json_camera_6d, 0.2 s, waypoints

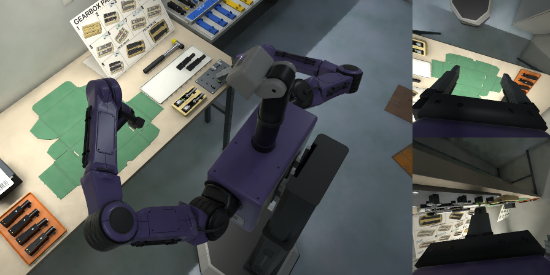R 59 -261 1559, -87 35 34, 15 85 -50, 1. L -258 -4 1104, 0 50 86, -57 71 -41, 94. Base. Camera 1260, 0 -50 -86
{"right": {"position": [0.059, -0.261, 1.559], "rotation": [0.466, 0.382, 0.798, 0.152, 0.854, -0.498], "gripper": 0.001}, "left": {"position": [-0.258, -0.004, 1.104], "rotation": [0.820, 0.493, -0.291, -0.572, 0.709, -0.412], "gripper": 0.094}, "base": [0.000, 0.000, 0.000]}

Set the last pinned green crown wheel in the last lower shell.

{"right": {"position": [0.058, -0.264, 1.551], "rotation": [0.475, 0.386, 0.791, 0.152, 0.849, -0.506], "gripper": 0.002}, "left": {"position": [-0.258, -0.004, 1.104], "rotation": [0.820, 0.493, -0.291, -0.572, 0.709, -0.412], "gripper": 0.094}, "base": [0.000, 0.000, 0.000]}
